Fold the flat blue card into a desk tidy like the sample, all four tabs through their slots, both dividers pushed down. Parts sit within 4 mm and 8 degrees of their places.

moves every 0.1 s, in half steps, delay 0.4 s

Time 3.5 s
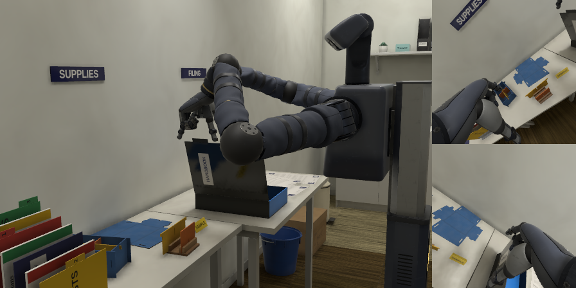C509 R489547669500600500411500547072t515488623i515605624m506544574r490540567l478539560e574521705 L485545571500600500588500453072t515512623i515395624m506456574r490460566l478461560e513539490

R500458500e500458500 L500458500e502456499
R500458500e500456500 L500456500e500456500
R500458500e500458500 L500458500e502456499
R501462502e501460502 L500462500e502456496
R501472502e501466502 L500472500e506462494
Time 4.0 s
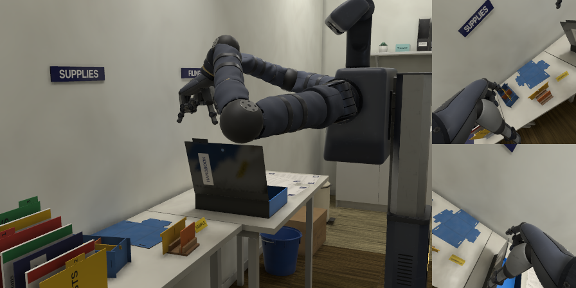C509 R489535669500600500411500547072t515488623i515605624m506544574r490540567l478539560e574509705 L485533571500600500588500453072t515512623i515395624m506456574r490460566l478461560e513527490

R500482500e501476502 L500482500e504476495
R500492500 L500492500
hold
R500498500
hold
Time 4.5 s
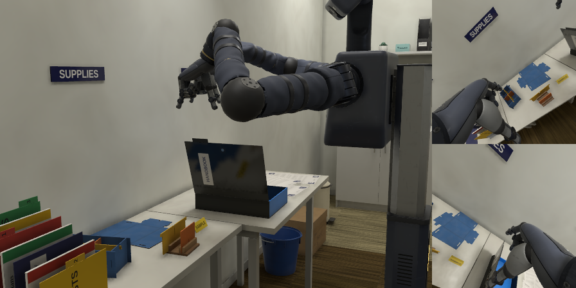C509 R489525669500600500411500546072t515488623i515605624m506544574r490540567l478539560e574498705 L485523571500600500588500453072t515512623i515395624m506456574r490460566l478461560e514516490

hold
hold
R499500498
R497506492496498501500
R494514484491496501500
R493520478487494502500e498512501
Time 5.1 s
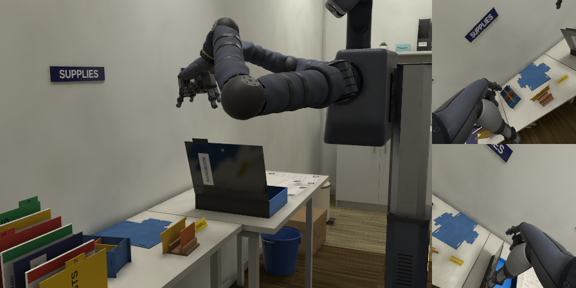C509 R489525669500600500411500547072t515488623i515605624m506544574r490540567l478539560e574497705 L485523571500600500588500453072t515512623i515395624m506456574r490460566l478461560e514515490

R490524471481492501500e502510503
R489530462477490501500e498514501
R488532453472488502500e498518501
R486534447468488502500e498522501
R487536441463490503500e498526501
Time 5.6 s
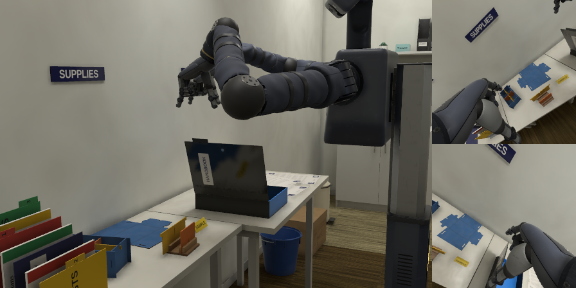C509 R488527665500600494410502544072t515488623i515605624m506544574r490540567l478539560e573498705 L485523571500600500588500453072t515512623i515395624m506456574r490460566l478461560e514514490

R488534436457492504500e498526501
R489530433453494505500e502530503
R489524433448496506500e502534503
R489518433443498504500e501536502
R487512437440502504500e503542501
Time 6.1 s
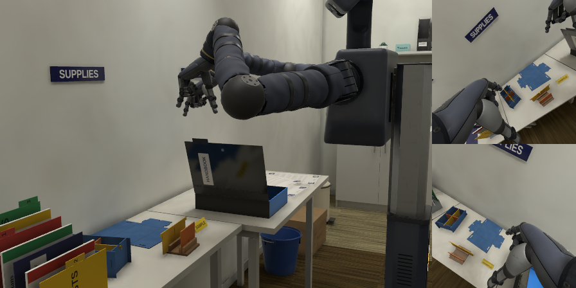C509 R485535653500596470406510534072t515488623i515605624m506544574r490540567l478539560e573504705 L485523571500600500588500453072t515512623i515395624m506456574r490460566l478461560e514514490

R484506443437506506500e502544499
R482498452433512504500e504542499
R480490463428518500500e507542500
R479474473418524497500e509548499
R480458484407530490500e509554496
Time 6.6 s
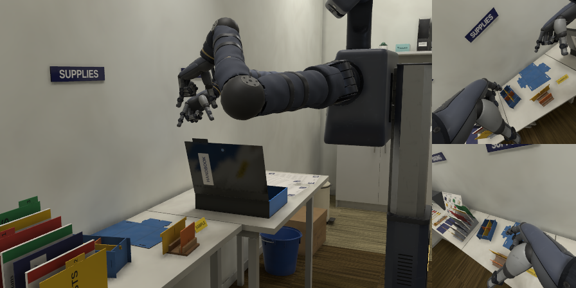C509 R481541631498567426405521522072t515488623i515605624m506544574r490540567l478539560e573513705 L485523571500600500588500453072t515512623i515395624m506456574r490460566l478461560e514514490

R483440499390534479500e514558496
R486428519372534467500
R489430545357532456500
R493446569347530448500e522562490
R497474586345526447500e524560489
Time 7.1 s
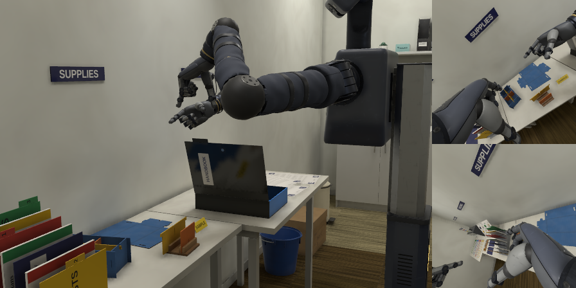C509 R475535621484510402408535519072t515488623i515605624m506544574r490540567l478539560e575525705 L485523571500600500588500453072t515512623i515395624m506456574r490460566l478461560e514514490

R503508592347524448500e524562486
R513542588353522449500e528560484
R522570577359522450500e529556483
R534588562365524453500e529554483
R547600541372526453500e529550483
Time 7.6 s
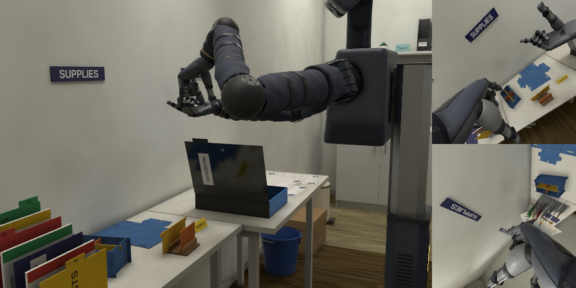C509 R470516634442426465431567472072t515488623i515605624m506544574r490540567l478539560e580541703 L485523571500600500588500453072t515512623i515395624m506456574r490460566l478461560e514514490

R556604523382528453500e529544483
R565602507392530454500e529540483
R574596492402530455500e529538483
R579584481411530456500e528534484
R580572476421530457500e526530485
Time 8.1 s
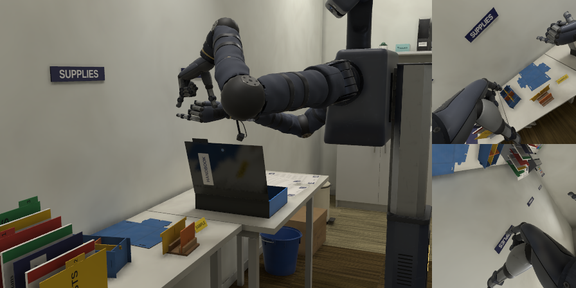C509 R477538659420495560440510421072t515488623i515605624m506544574r490540567l478539560e588556699 L485523571500600500588500453072t515512623i515395624m506456574r490460566l478461560e514515490

R579562471432528459500e525526483
R578550469443526461500e523524484
R572538471451524463500e520520487
R566530473459522467500e517516489
R558522478467518472500e516514492
